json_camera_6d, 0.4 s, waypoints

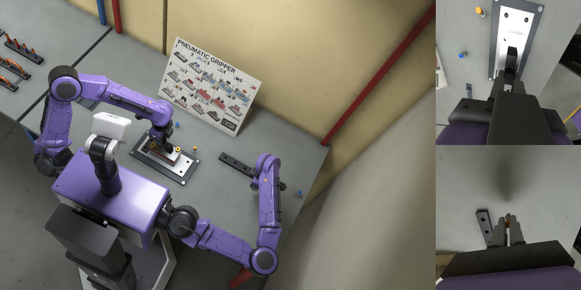R 154 167 1575, -13 45 88, -42 78 -46, 12. L -230 -21 1556, -13 45 88, -49 75 -45, 19. Base. Camera 1547, 13 -45 -88
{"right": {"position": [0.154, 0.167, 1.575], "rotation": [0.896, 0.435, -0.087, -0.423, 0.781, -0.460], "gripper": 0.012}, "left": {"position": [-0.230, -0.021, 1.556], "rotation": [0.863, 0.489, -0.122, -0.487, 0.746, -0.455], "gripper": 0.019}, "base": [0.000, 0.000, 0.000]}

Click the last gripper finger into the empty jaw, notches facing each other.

{"right": {"position": [0.154, 0.167, 1.575], "rotation": [0.896, 0.435, -0.087, -0.423, 0.781, -0.459], "gripper": 0.000}, "left": {"position": [-0.230, -0.019, 1.559], "rotation": [0.863, 0.490, -0.124, -0.488, 0.745, -0.454], "gripper": 0.000}, "base": [0.000, 0.000, 0.000]}
